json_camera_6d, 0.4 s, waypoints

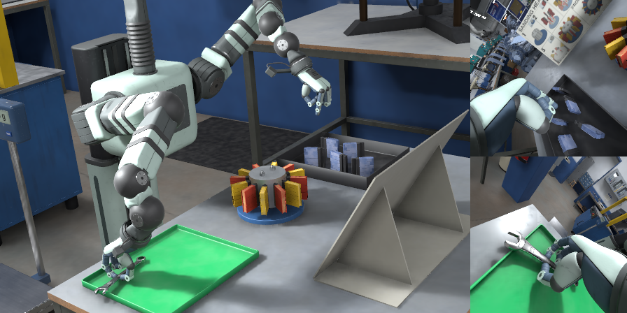R -249 268 1500, 6 95 32, -76 -16 62, 2, tips 13 28 90, 18 48 92, 5 37 55, -8 34 50. L 225 -123 1886, 10 92 38, -77 -17 62, 0, tips 18 -37 68, 15 -40 105, 5 -37 63, -8 -33 56. Base. Camera 784, -9 -92 -37
{"right": {"position": [-0.249, 0.268, 1.500], "rotation": [-0.641, 0.281, -0.714, -0.765, -0.161, 0.624], "gripper": 0.002, "thumb": [0.013, 0.028, 0.090], "index": [0.018, 0.048, 0.092], "middle": [0.005, 0.037, 0.055], "ring": [-0.008, 0.034, 0.050]}, "left": {"position": [0.225, -0.123, 1.886], "rotation": [-0.633, 0.352, -0.690, -0.767, -0.168, 0.619], "gripper": 0.000, "thumb": [0.018, -0.037, 0.068], "index": [0.015, -0.040, 0.105], "middle": [0.005, -0.037, 0.063], "ring": [-0.008, -0.033, 0.056]}, "base": [0.000, 0.000, 0.000]}

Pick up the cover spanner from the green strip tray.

{"right": {"position": [-0.250, 0.254, 1.494], "rotation": [-0.641, 0.281, -0.714, -0.765, -0.161, 0.624], "gripper": 0.000, "thumb": [0.017, 0.038, 0.085], "index": [0.017, 0.038, 0.085], "middle": [0.005, 0.037, 0.053], "ring": [-0.008, 0.034, 0.048]}, "left": {"position": [0.225, -0.123, 1.886], "rotation": [-0.633, 0.351, -0.690, -0.768, -0.169, 0.618], "gripper": 0.000, "thumb": [0.018, -0.037, 0.068], "index": [0.015, -0.041, 0.105], "middle": [0.005, -0.036, 0.063], "ring": [-0.008, -0.033, 0.056]}, "base": [0.000, 0.000, 0.000]}
